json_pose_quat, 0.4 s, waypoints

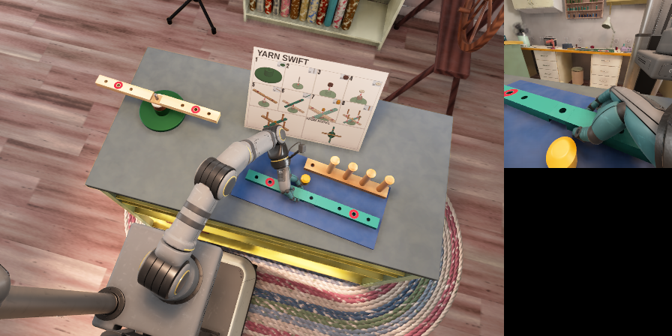R 420 -285 22, -10 -69 -72, -99 10 5, 18, tips 13 17 105, 12 58 105, 5 37 54. Base. Camera 44 -230 1184, 34 10 -94, 27 -96 0
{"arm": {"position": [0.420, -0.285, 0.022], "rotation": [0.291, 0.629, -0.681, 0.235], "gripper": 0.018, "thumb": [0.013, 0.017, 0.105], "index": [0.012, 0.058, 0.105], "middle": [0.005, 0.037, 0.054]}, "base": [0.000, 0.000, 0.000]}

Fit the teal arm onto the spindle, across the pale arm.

{"arm": {"position": [0.420, -0.286, 0.032], "rotation": [0.293, 0.628, -0.682, 0.233], "gripper": 0.003, "thumb": [0.015, 0.040, 0.098], "index": [0.016, 0.036, 0.098], "middle": [0.005, 0.038, 0.053]}, "base": [0.000, 0.001, -0.001]}
